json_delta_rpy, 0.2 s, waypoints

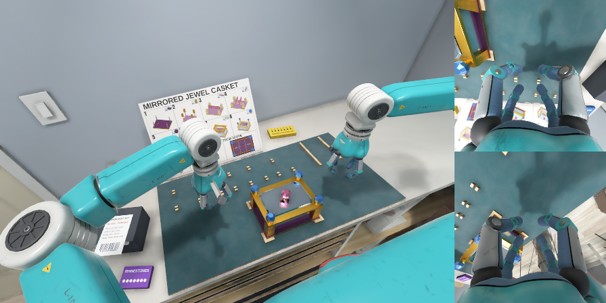R 377 -221 133, -1 0 -100, -100 1 1, 37, tips 0 -25 123, 25 0 123, 0 25 123, -26 0 123. L 425 159 134, 0 0 -100, -77 64 0, 38, tips 0 25 123, 26 0 123, 0 -26 123, -26 0 123. Base. Camera 93 191 611, 71 -19 -68, -33 -94 -9

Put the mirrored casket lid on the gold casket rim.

{"done": true}
